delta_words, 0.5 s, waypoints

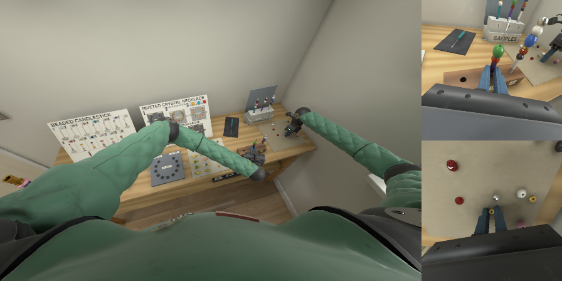R 557 831 612, 0 100 0, 83 0 56, 13. L 268 776 465, 16 33 93, 98 0 -17, 10. Base. Camera 847, 0 83 56, 100 0 0

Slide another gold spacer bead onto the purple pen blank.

R left 11 up 38 near 6 close 4 L down 2 tipaway 0 close 9 B500500500
